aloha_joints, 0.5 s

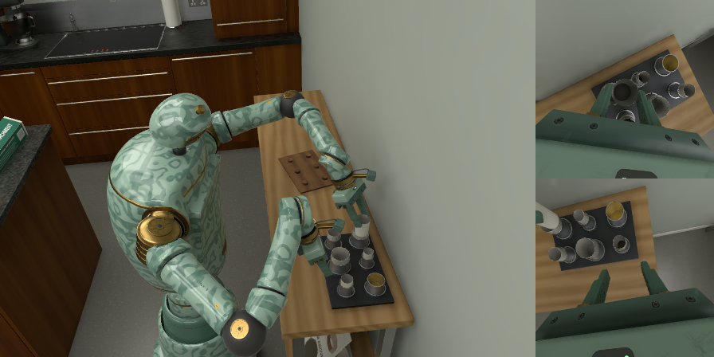R joints 82 44 -60 123 115 -126 -78, 477 -169 169, 36 9 -93, 22 -97 0, 55. L joints 112 22 -106 92 -116 67 27, 589 28 146, 42 -24 -88, -49 -87 1, 42. Torso joints 309. Base. Camera 453 -898 1028, -12 78 -62, 99 10 -6
[1.961, 0.375, -1.842, 1.599, -2.019, 1.176, 0.471, 0.38, 1.433, 0.762, -1.047, 2.145, 2.006, -2.197, -1.362, 0.50, 0.309, 0.000, 0.000, 0.000]

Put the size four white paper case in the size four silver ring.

[1.886, 0.018, -1.782, 1.189, -1.926, 1.164, 0.260, 0.36, 1.276, 1.084, -0.860, 2.214, 2.020, -2.103, -1.598, 0.50, 0.309, 0.000, 0.000, 0.000]
